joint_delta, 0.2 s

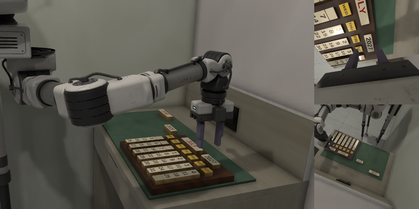R joints 78 95 -80 96 96 -99 -71, 694 -261 94, 1 0 -100, 100 1 1, 47. Torso joints 520. Camera 240 -971 437, 36 89 -28, 93 -36 5

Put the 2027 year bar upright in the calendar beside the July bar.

R530561516519570492503540
